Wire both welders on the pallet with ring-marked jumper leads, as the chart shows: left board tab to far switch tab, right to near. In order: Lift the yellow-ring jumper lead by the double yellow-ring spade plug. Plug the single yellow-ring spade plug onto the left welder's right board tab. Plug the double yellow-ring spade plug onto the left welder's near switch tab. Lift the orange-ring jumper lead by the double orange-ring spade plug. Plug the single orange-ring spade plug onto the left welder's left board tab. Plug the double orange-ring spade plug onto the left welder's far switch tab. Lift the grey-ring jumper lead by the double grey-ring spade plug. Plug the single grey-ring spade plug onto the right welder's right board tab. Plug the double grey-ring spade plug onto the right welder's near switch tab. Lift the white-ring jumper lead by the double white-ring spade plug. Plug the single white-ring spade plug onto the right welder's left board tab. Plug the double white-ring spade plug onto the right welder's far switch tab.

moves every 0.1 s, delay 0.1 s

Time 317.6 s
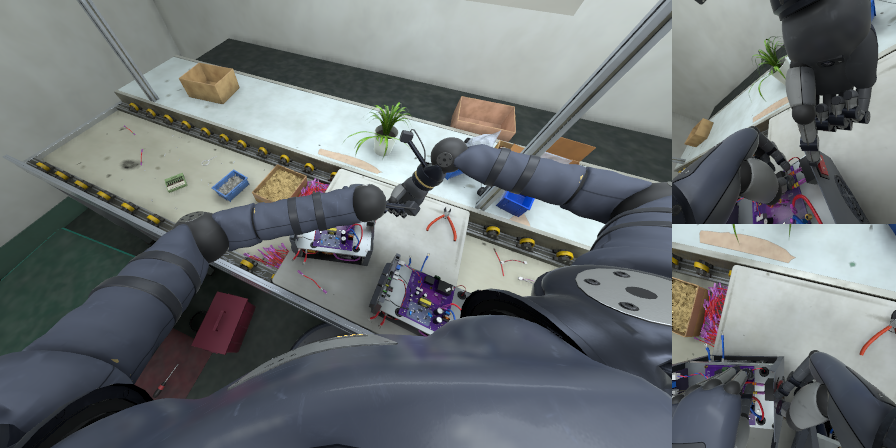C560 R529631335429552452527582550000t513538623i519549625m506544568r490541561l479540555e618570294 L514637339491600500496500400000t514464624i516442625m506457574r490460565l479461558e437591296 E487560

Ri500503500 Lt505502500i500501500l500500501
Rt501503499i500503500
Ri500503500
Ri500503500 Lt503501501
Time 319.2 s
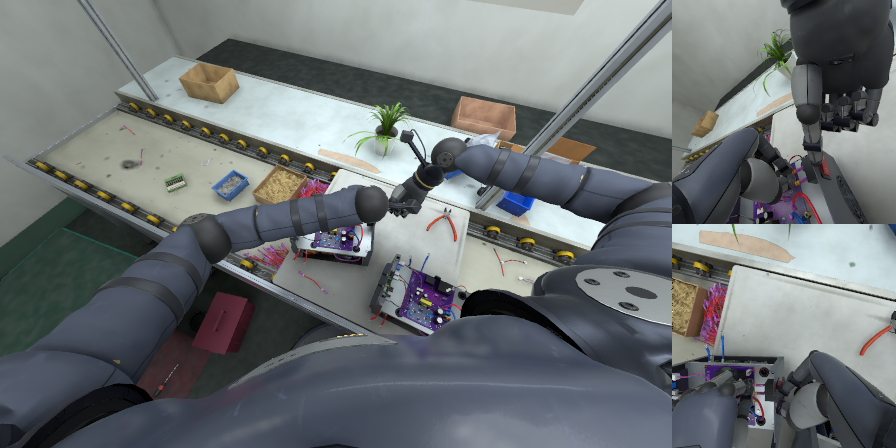C560 R529631335429552452527582550000t513538623i519549625m506544568r490541561l479540555e618570294 L513637338491600500500500400000t515462623i517452624m506457572r490460563l479461557e438592295 E487560

Lm500500497l500500498
L501500499500499500500t502480493i504521490m500500497r500500497l500500498
R498500500 L502500498500496500500t502479492i504522489m500500497l500500498
R497500500t501503499 L504500498500494500500t502478491m500500497r500499497l500499498
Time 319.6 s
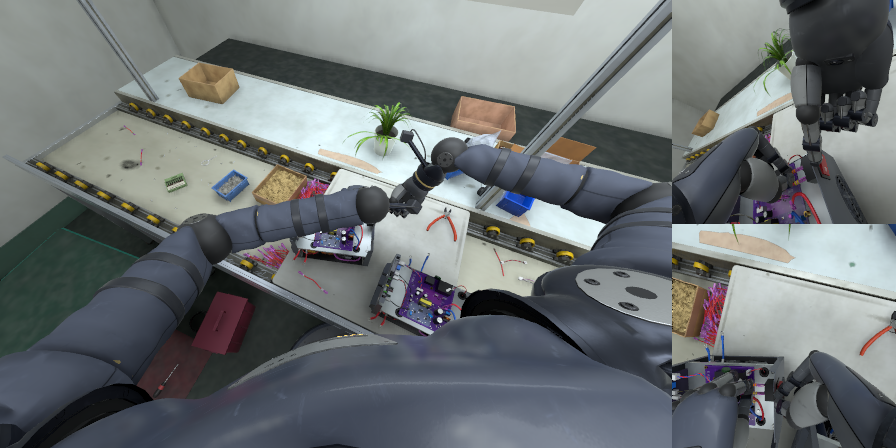C560 R529631335429552452527582550000t513538623i519549625m506544568r490541561l479540555e618570294 L513637338490600500502500400000t515461624i517452625m506457568r490460560l479461554e438592295 E487560

R496499500 L505500499500494499500i505524488m500500497l500499498
Ri500503500 L506500498500495499500r500499498
R496500500 L506500498500497499500m500499498r500499498l500499499
hold
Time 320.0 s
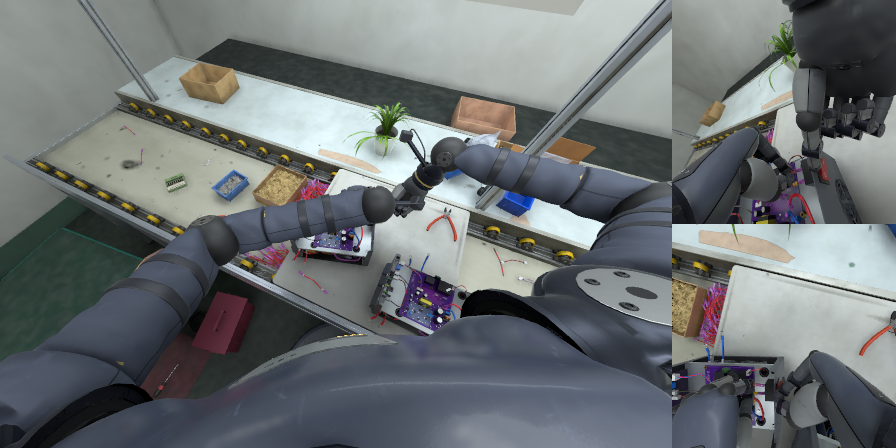C560 R529631335429552452528582550000t514538623i518549625m506544568r490541561l479540555e618570295 L513637338490600499510500400000t514460624i517451625m506457565r490459557l478460552e441593295 E487560

Lm500499499r500499499l500499499
Lm500499499r500498499
Lt504475489i506527485
R495500500 L506500497t504474488i506529484
R494500500 L507499497
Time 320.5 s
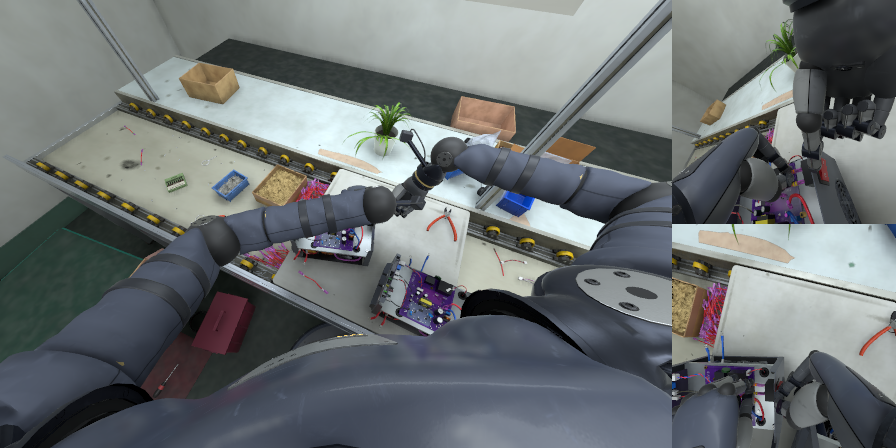C560 R529631335429553452528582550000t513538623i518549625m506544568r490541561l479540555e618570295 L514637338490600499511500401000t514460624i517451625m506455563r490457556l478458551e442593295 E487560

L508499497t504474488
R493500500
Ri501503500
Ri501503500
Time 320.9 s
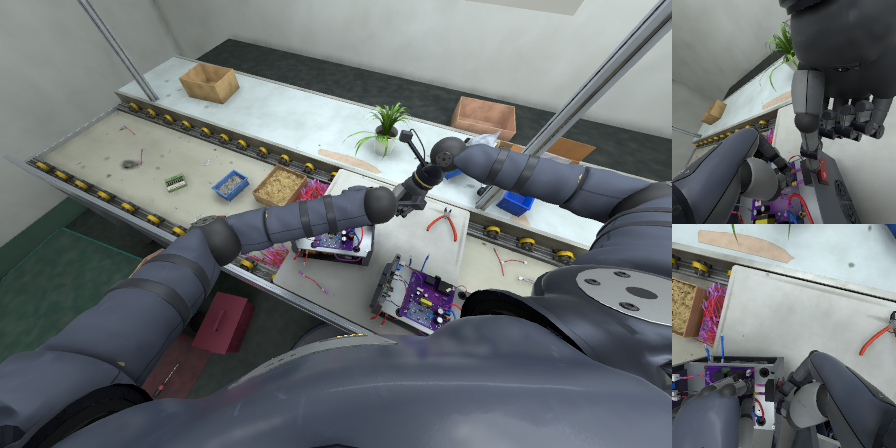C560 R529632335430553452528582550000t513538623i518549625m506544568r490541561l479540555e617570295 L514637338490599499511501401000t514459623i517450625m506455563r490457556l478458551e442593295 E487560

Ri501503500
Ri501504500
Rt501503499i501503500 L507500497
Ri501504501
